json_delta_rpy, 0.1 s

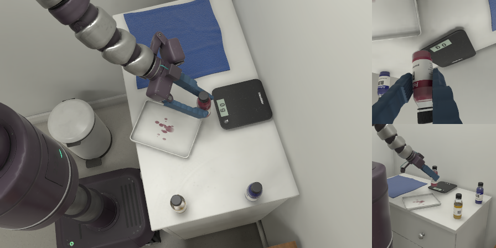R 594 84 124, 66 -32 -69, 45 89 2, 39. Camera 500 -338 1041, 2 37 -93, 97 -22 -7

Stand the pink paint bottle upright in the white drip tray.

{"arm": {"position": {"x": -19.7, "y": -5.2, "z": -7.9}, "rotation": {"roll": 0.1, "pitch": 0.1, "yaw": -2.2}, "grip": 0.25}}
